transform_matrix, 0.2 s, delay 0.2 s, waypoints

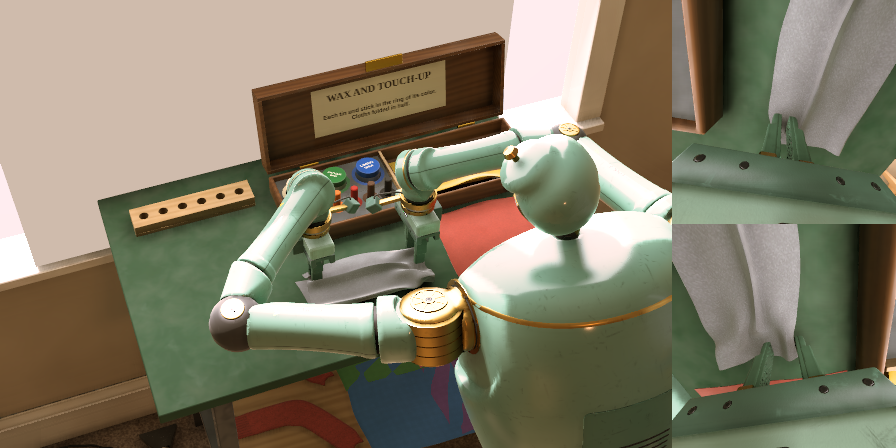R 463 123 814, -2 1 -100, 100 0 -2, 32. L 478 324 814, -3 0 -100, -100 1 3, 9. Base. Camera -755 707 2272, 66 -23 -72, -34 -94 -2
right matrix: 0.002 1.000 -0.023 0.463 1.000 -0.002 0.012 0.123 0.012 -0.023 -1.000 0.814; gripper: 0.032
left matrix: -0.010 -1.000 -0.026 0.478 -1.000 0.010 0.003 0.324 -0.003 0.026 -1.000 0.814; gripper: 0.009
base: 0.000 0.000 0.000

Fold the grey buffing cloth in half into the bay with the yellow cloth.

right matrix: -0.004 1.000 -0.026 0.470 1.000 0.004 0.010 0.123 0.010 -0.026 -1.000 0.812; gripper: 0.024
left matrix: -0.009 -1.000 -0.025 0.480 -1.000 0.009 0.004 0.325 -0.004 0.025 -1.000 0.812; gripper: 0.005
